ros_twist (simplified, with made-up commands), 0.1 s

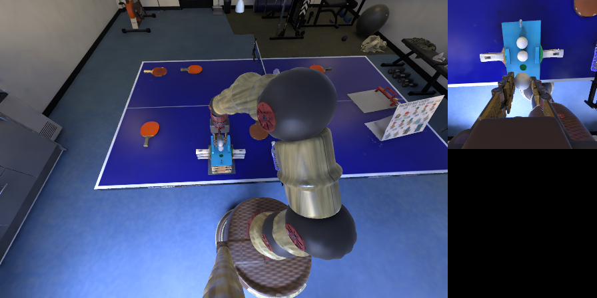R 499 186 315, 0 0 -100, -1 -100 0, 36. Base. Head -3 60. Camera 42 191 1038, 49 -3 -87, -5 -100 0

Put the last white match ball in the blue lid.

twist: {linear: {x: -0.012, y: -0.015, z: -0.185}, angular: {x: -0.01, y: 0.01, z: 0.04}}
gripper: {position: 0.035}
cmd_vel: {linear: {x: 0.000, y: 0.000}, angular: {z: 0.00}}
head: {pan: 0.00, tilt: 0.00}
